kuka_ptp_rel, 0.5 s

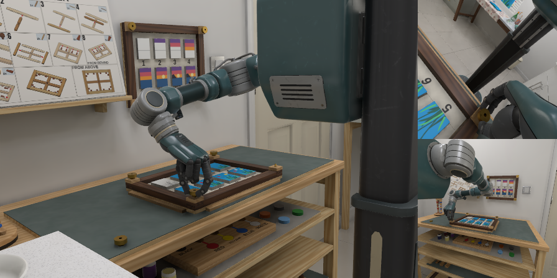R joints 76 5 -99 93 110 -93 -109, 317 95 67, 0 1 -100, -95 -30 -1, 18, tips 13 30 124, 24 63 126, 6 63 125, -10 40 59, -21 40 54. Torso joints 700. Base. Camera -318 698 357, 68 -71 -19, -73 -69 -4

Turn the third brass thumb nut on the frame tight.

PTP_REL {A1 -3.65, A2 15.79, A3 3.71, A4 13.50, A5 -7.31, A6 26.08, A7 42.51}
GRIP(2.9)
SET_ring({ring_x 0.1, ring_y 1.3, ring_z -2.6})
SET_little({little_x -0.4, little_y 1.0, little_z -1.3})
SET_torso({t1 -1.2})
